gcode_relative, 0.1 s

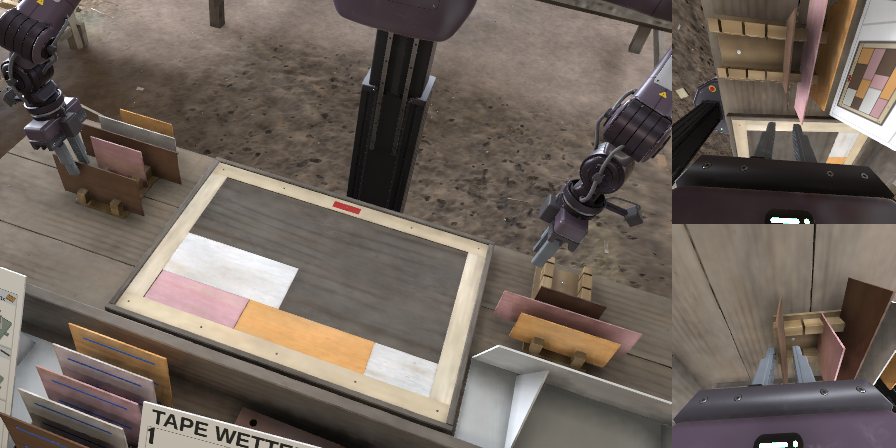R 462 -513 89, 0 26 -97, -100 0 0, 24. L 384 383 147, 8 -17 -98, 100 -1 9, 24. Base. Camera 1226 204 979, -67 -16 -73, -32 94 9

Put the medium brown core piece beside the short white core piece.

T1 G91 G1 X0.1 Y0.7 Z0.1 A0.0 B0.0 C0.0 S0.0
